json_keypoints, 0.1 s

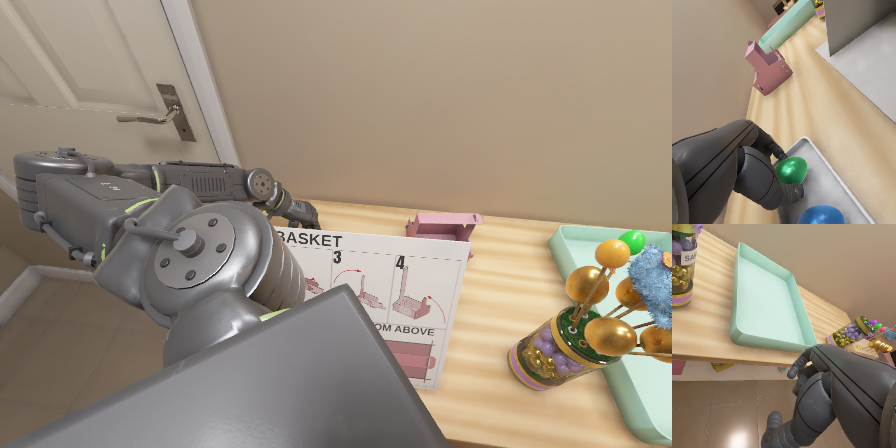R 497 -260 151, -10 -3 -99, 96 27 -10, 28, tips 13 11 91, 13 68 92, 5 36 62, -9 33 56, -18 33 50. L 239 515 33, 0 1 -100, -96 30 0, 16, tips 13 -19 105, 13 -58 105, 5 -37 55, -8 -33 50, -18 -33 45. Base. Head 62 50. Camera 88 69 632, 30 57 -77, 88 -47 0
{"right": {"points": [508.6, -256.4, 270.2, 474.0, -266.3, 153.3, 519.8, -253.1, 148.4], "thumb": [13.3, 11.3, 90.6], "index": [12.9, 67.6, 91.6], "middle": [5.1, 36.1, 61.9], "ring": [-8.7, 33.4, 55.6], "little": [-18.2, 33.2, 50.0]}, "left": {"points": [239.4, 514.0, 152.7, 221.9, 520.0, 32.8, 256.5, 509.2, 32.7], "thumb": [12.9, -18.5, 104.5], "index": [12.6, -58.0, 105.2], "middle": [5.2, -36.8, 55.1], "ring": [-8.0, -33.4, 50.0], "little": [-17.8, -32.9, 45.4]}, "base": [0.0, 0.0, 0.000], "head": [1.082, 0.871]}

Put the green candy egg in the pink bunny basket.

{"right": {"points": [508.4, -256.7, 270.2, 473.7, -266.6, 153.3, 519.8, -253.3, 148.4], "thumb": [13.2, 11.2, 90.6], "index": [13.3, 67.2, 91.5], "middle": [5.1, 36.1, 62.0], "ring": [-8.1, 33.6, 55.8], "little": [-17.9, 33.0, 50.4]}, "left": {"points": [248.9, 511.2, 196.0, 239.4, 514.5, 76.0, 259.7, 508.0, 76.1], "thumb": [13.6, -26.7, 103.2], "index": [13.6, -49.6, 103.4], "middle": [5.2, -37.5, 53.9], "ring": [-8.0, -34.2, 48.6], "little": [-17.7, -33.7, 44.8]}, "base": [0.0, 0.1, 0.000], "head": [1.081, 0.871]}
